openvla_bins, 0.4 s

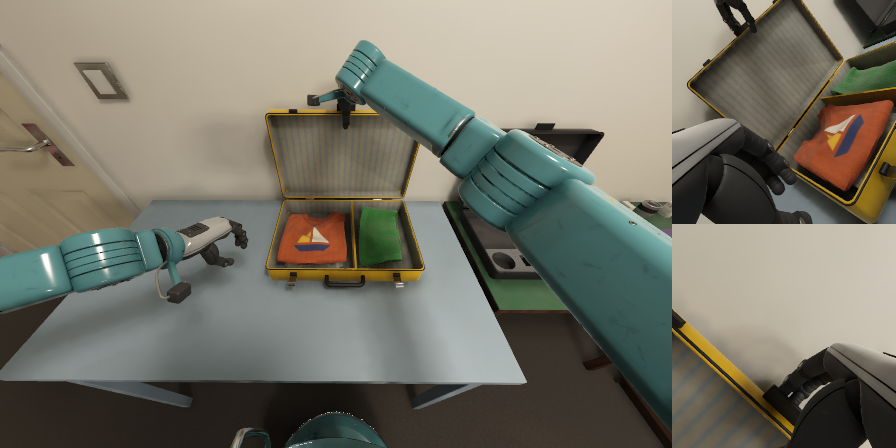R 24 -290 583, -1 28 96, -2 -96 28, 56, tips 15 11 124, 21 82 126, 4 82 125. L -225 62 499, 10 50 86, -39 82 -43, 28, tips 15 -25 124, 21 -68 125, 4 -69 125. Base. Head 1 46. Camera 579, 0 -70 -72

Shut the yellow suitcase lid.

128 130 125 123 129 129 146 128 128 128 128 129 127 128 128 128 128 128 128 128 128 128 75 128 128 128 128 128 128 128 128 128 128 128 128 128 128
